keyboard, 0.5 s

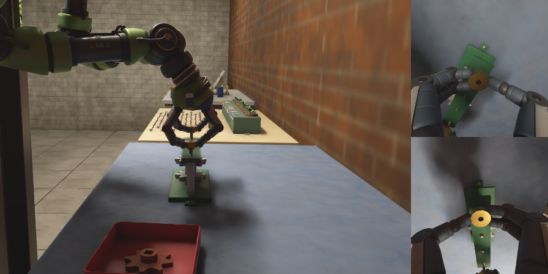R -27 197 916, 0 100 0, -100 0 -6, 22, tips 0 -19 128, 12 20 130, -12 19 130. L -32 196 1114, 0 100 0, 92 0 39, 21, tips 0 20 129, 12 -19 129, -12 -19 129. Base. Camera 320, 0 18 98, 100 -2 0

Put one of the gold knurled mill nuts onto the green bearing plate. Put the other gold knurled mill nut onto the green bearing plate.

R> f10 s1 x14 L> f11 w1 x15
